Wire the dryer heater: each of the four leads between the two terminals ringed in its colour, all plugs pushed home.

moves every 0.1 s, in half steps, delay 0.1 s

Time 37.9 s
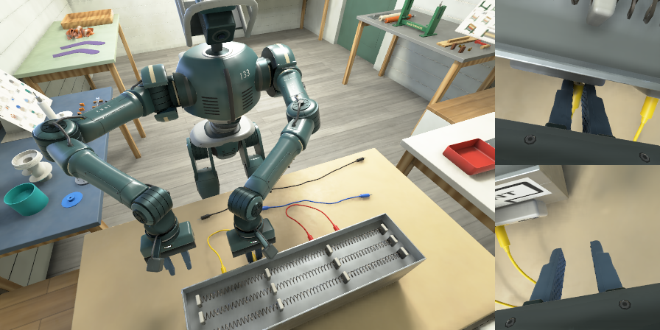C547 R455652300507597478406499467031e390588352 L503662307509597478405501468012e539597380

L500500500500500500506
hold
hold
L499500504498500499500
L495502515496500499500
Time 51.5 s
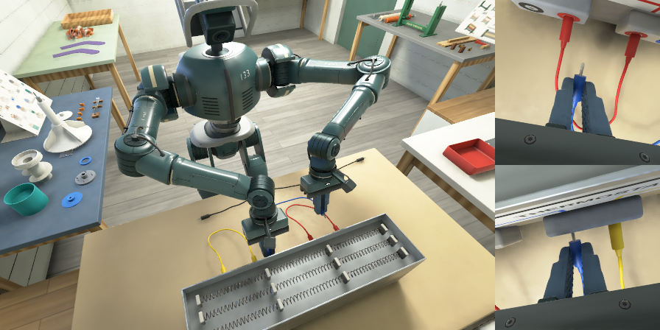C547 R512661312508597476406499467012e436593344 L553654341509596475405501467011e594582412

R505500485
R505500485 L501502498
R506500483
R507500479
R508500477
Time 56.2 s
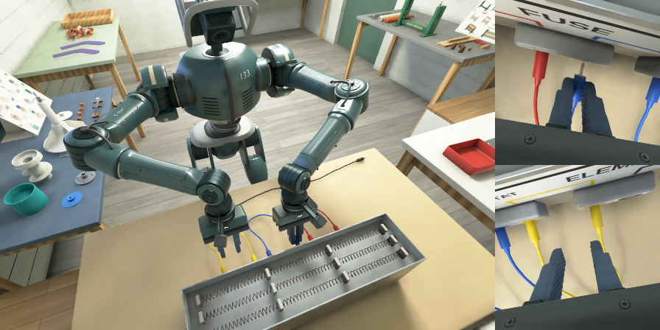C547 R486652310508597476406499467031e411588345 L533662322509596475406500467011e574589392

R501500498 L504500489
L504500489
L504500489
L504500489
L505500487
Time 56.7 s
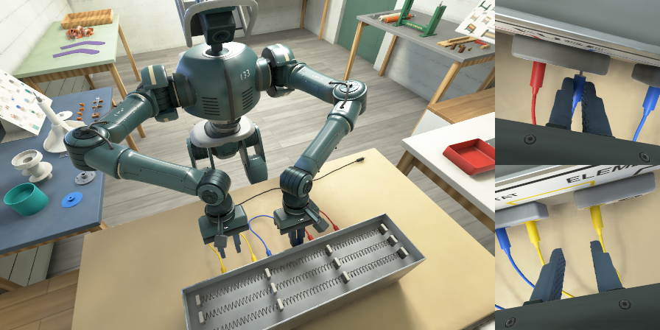C547 R486652310508597476406499467031e411588345 L533662320509597475405500467011e572590391

L507500486
L508500484
L508500484
L506500483
hold
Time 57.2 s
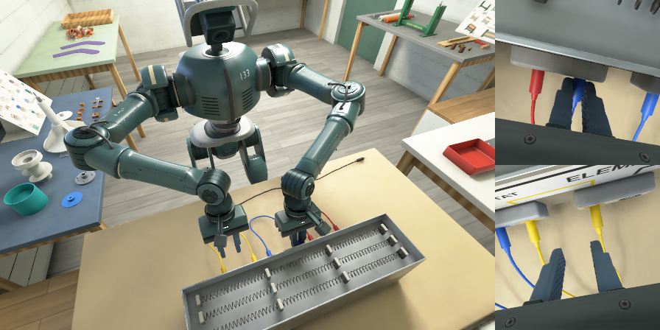C547 R486652310508597476406499467031e411588345 L534662318508597476405500468011e571591390

hold
L504500493
L502500501
L499500504
L499500504
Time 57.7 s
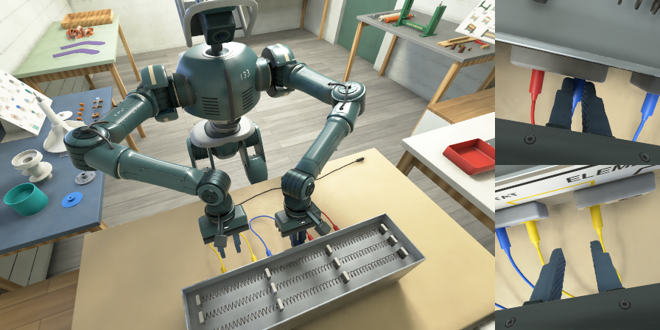C547 R486652309508597476406499467031e411588344 L534662318508597476405500468011e572591390

L499500504
hold
hold
L500500500500500500500
hold
hold
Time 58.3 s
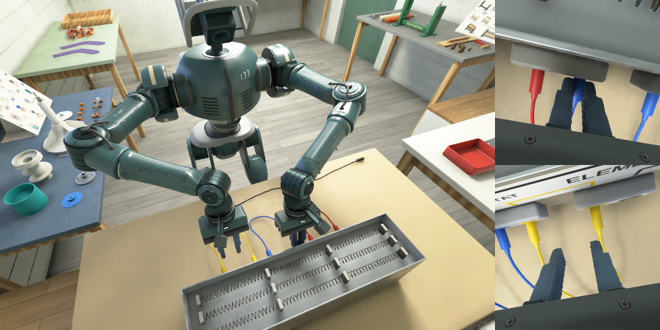C547 R486652310508597476406499467031e411588344 L534662318509596474405500468011e572590391

hold
L499500502500500500511
hold
hold
hold
R499500502500504500505 L499494502500500500508
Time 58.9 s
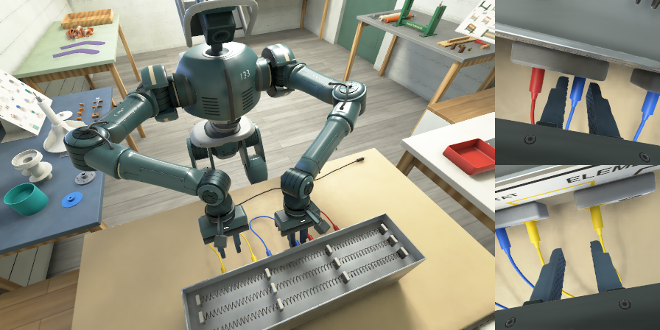C547 R486652310508597476406499467031e411588345 L534662318509596474405500468022e572590391

R497500508500510500500 L500482506502500501500
R493500514500518500500 L504470518502494501506
R488502523500528500500 L521466539500482500500
R484502528500536500500 L541472559500468500500
R484502528500538500500 L561484574502456501500
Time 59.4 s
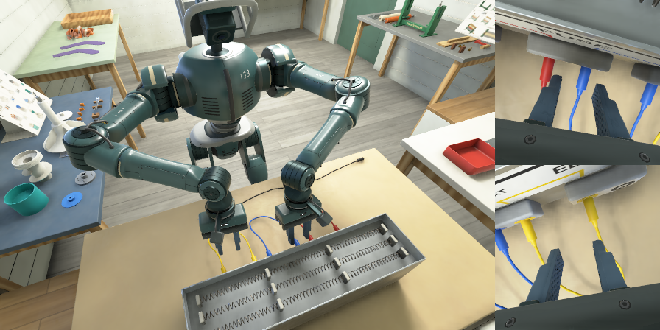C547 R485653312505597475402499479036e411587345 L535657322510596475407500462036e575587393

R485502526500536500500 L571494582502450501500
R484502528500536500500 L574496587500446500500
R483500530500538500500 L575498589500446500500
R484500528501538498500 L574496587502446501500
R484502528501538498500 L574498587502446501500e547490567
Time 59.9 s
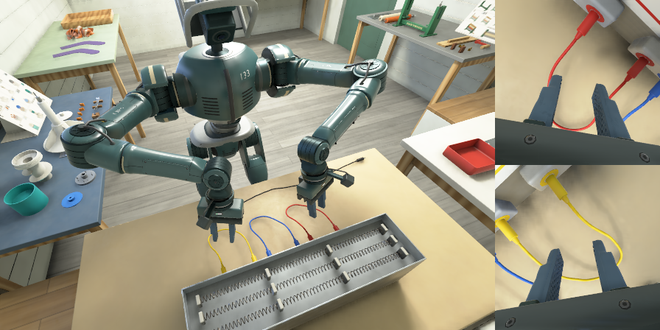C547 R481653320496597474401499513036e410586345 L553654344519596482433499426036e591582408

R484504528500538500500 L574500587503446499500
R485504531500538500500 L573502589502448501500
R485504531502538501500 L574504591502452501500
R482506534502538501500e497494501 L578504592502460501500
R477508541500538500500 L578506592501466498500
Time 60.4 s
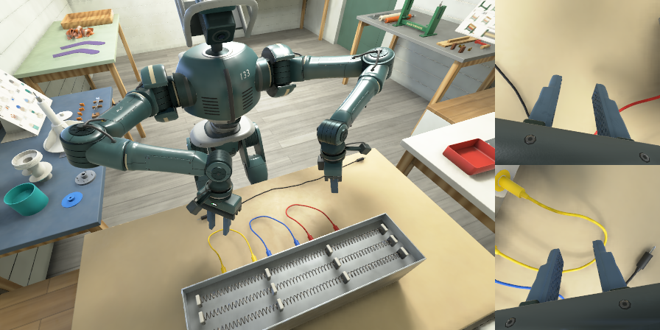C547 R476654328488597477411500546036e410586345 L572654367525597493474500404036e603583428

R475508548500538500500 L578510592501468498500
R473510554502538501500 L578512594503468499500
R472514556502538501500 L576512594502468501500
R472516556502538501500 L578512594502468501500
R474516552499538502500 L576514592501468498500
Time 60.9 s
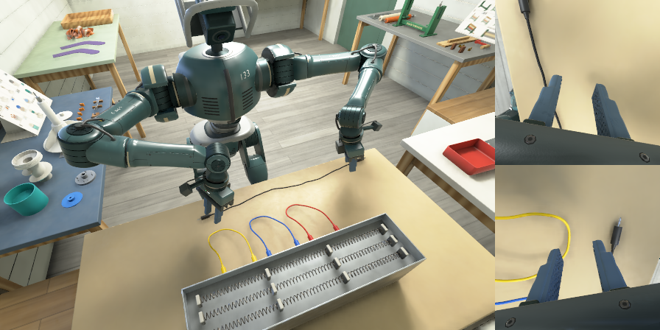C547 R470656340481597483432500573036e408586345 L593657391526597501504500400036e610591458

R476522545499538502500 L575518589501466498500
R479526531502534501500 L563524575503466499500
R485528514502528501500 L539528545502470501500
R490524503500518500500 L516526516501476498500
R496514499500508500500 L506516502
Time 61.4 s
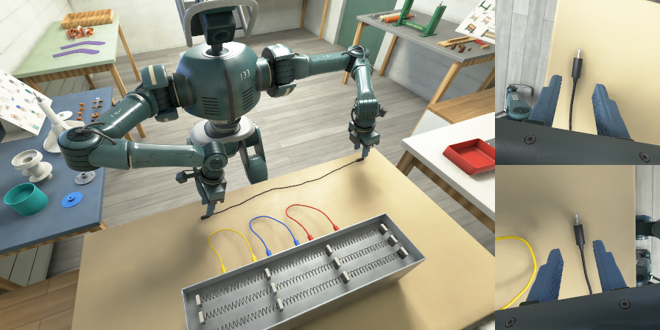C547 R464662350475596490458499591036e406589345 L609662411524597509532501405036e607600480

L503504499500496500500
L500500500
hold
hold
hold
L499500497
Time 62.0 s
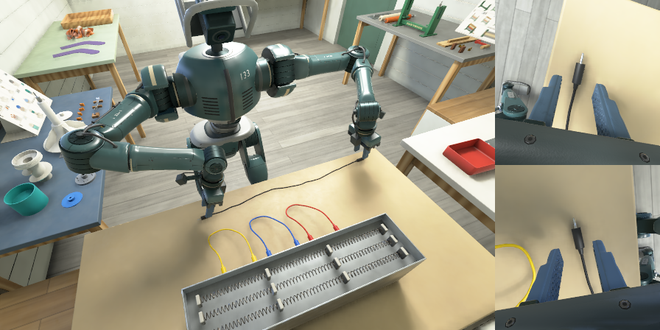C547 R464664350475596490461499592036e406590345 L610664412524597511538501407036e607600479

hold
hold
hold
R498510499500500500490e500498500 L504510501500500500489
R494522498 L506522502
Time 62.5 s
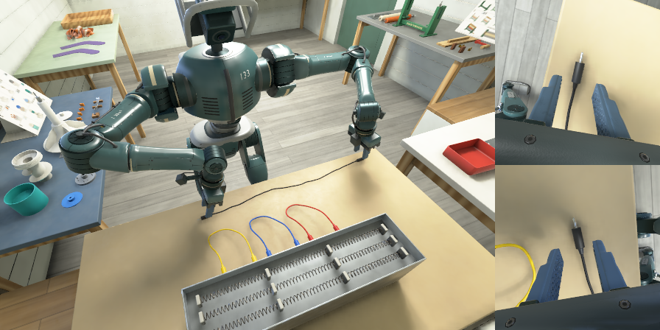C547 R464664350475596490461499592036e406590345 L610664411524597510538501407036e607600479

R492534497500502500500 L509536505500498500500
R489542496 L511542506
R491536497 L509536503
R494524498 L506524502
R498512499 L504514501
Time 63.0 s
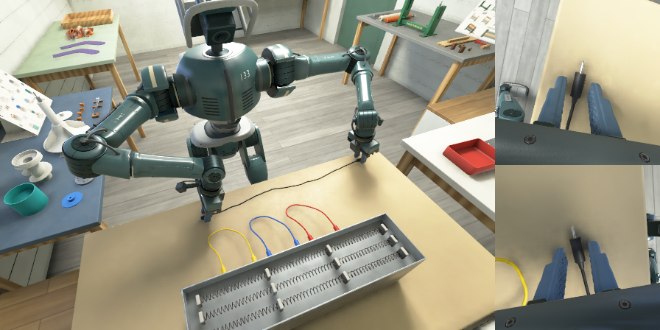C547 R462672349475596491462499593026e406594345 L612673412524597511539501408025e608600478

R497508501 L502508501
hold
R498504499 L502504501
R498506499502500501475 L502504501500500500475
hold
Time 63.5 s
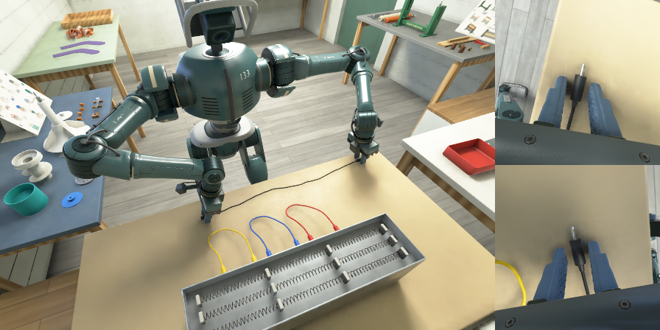C547 R461673349475596490462499592026e406595345 L612674412524597510538500408025e608600478

hold
hold
L500504500
hold
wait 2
R501492504 L496490499
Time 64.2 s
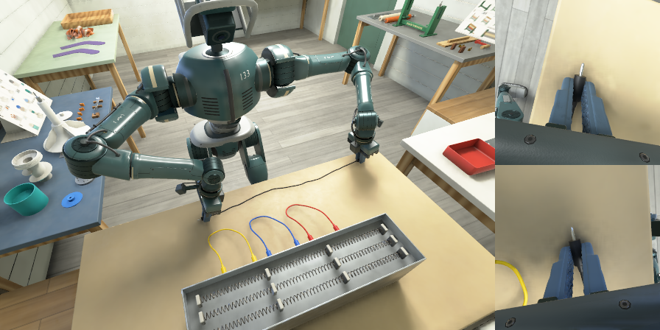C547 R461673349475596491462499593012e405595345 L612674412524597510538500408011e608600478

R505476504500498500500 L491476495500502500500
R510460489500486500500 L481462475500514500500
R509456474500472500500 L469456454500530500500
R507458460500460500500 L461458436500542500500
R505462453498454499500 L456462426500550500500
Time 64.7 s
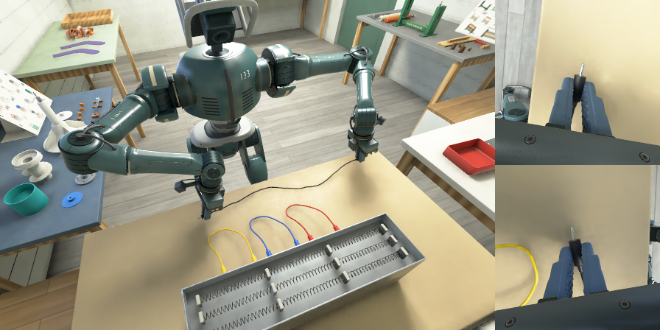C547 R463666346476596488450499587012e405591345 L608666406525596507525500403011e608599475

R507466449498450499500 L455466421500554500500
R507468449498450499500e485478507 L455468421500554500500
R507470449498450499500e487478508 L455470421498552499500
R506474451498452499500 L453474421498552499500
R506482451498452499500 L453482421500552500500e494474430
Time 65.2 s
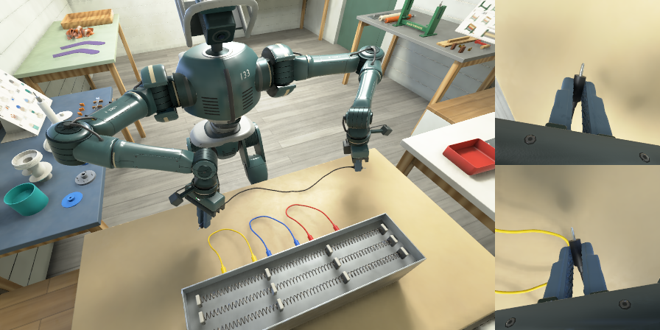C547 R465657333485596478417500556012e401586347 L596657385526596494478500403011e610593458

R507486449498450499500 L452486418500554500500e491472429
R506492447499450502500 L455492417498552499500
R506496447499450502500 L451498415498554499500
R506504447500450500500 L451504415500554500500
R505508449498450499500 L451508415499552502500
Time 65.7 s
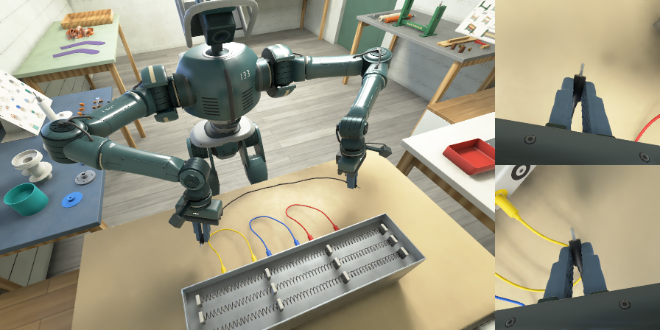C547 R466655319496596474401500515012e397585349 L583655364521596483434501425011e608587439

R507510449498450499500 L451508415499552502500
R507512449500452500500 L454512419500552500500
R508518452499460502500 L466516427498544499500
R509522455499468502500 L483522439498534499500
R510522463499480502500 L500524458500522500500
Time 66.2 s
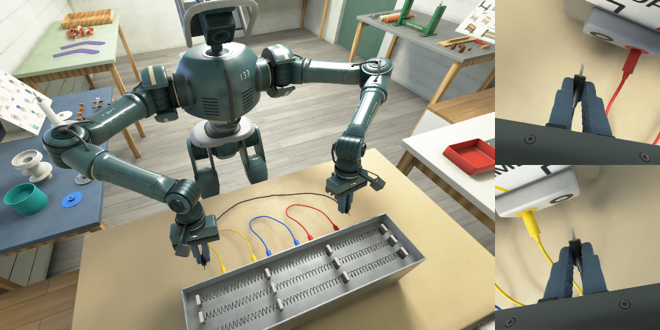C547 R468658306506596475403500475012e396589349 L572659343511596476409500459011e601588422

R509518474500488500500 L505520472500512500500
R504512489 L505512487
hold
R500500500 L502500501500500500500
hold
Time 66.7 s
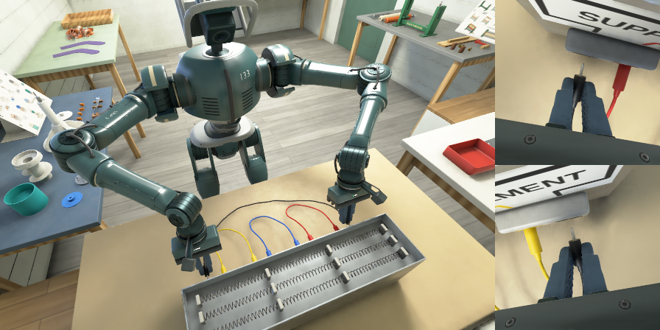C547 R469662302508597475405500467012e399592347 L573662338509596475406500467011e599591417

hold
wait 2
R501500496502500501500 L501498496
R505500491 L503498492
R506500489 L504500489
R504500489499500502500 L504500489e494494492
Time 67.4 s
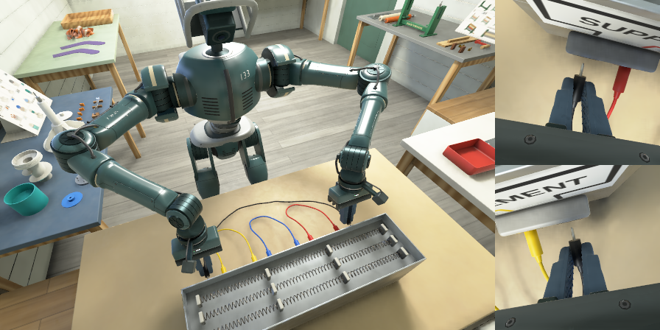C547 R470662301508597476405500467012e400592347 L573662337509596475406500467011e599591417

R501500490 L503500491
R503500491 L501500490500502500500
R503500491 L504500489
R504500489 L504500489
R505500485 L505500487
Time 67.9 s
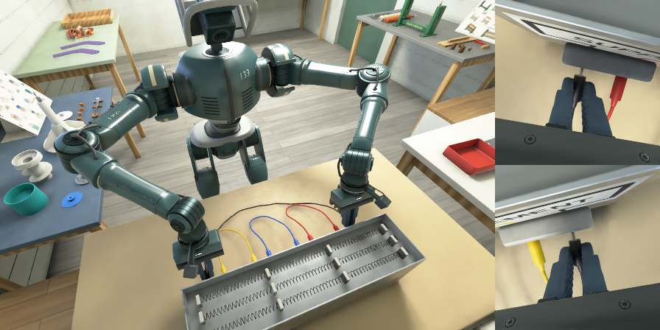C547 R470661298507597476405499467012e402592346 L574662335509597476405500468011e597590415

R506502483 L505500485
R505502485 L507500486
R506502481 L506500481
R508502477 L507500479
R508502475 L508500477
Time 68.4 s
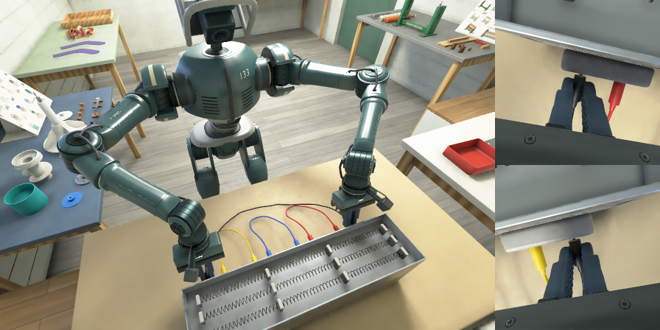C547 R471661297507597477405499467012e404592346 L574662333508597477405501468011e596591413

L507500479
hold
hold
R503502491 L503500492
R500502500 L500500500
